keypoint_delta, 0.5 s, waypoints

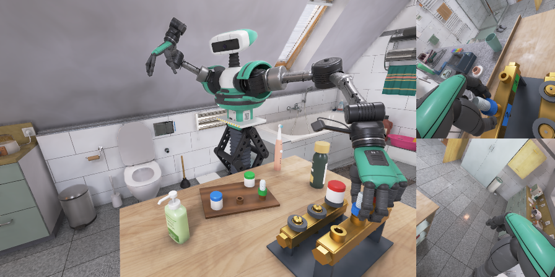R -212 -3 950, 0 100 0, -89 0 -46, 96, tips 15 -12 123, 21 106 124, 4 106 125, -13 107 122, -28 104 102. L 328 319 358, 0 100 -1, 24 1 97, 36, tips 15 -21 125, 24 -72 126, 7 -72 126, -10 -41 64, -22 -39 59. Base. Camera 1393, -2 34 94, 100 7 0

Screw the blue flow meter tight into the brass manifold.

R499500499 L500502498454499488542500514t500500500i500501500m500500500r500501502l501500501 B500500500
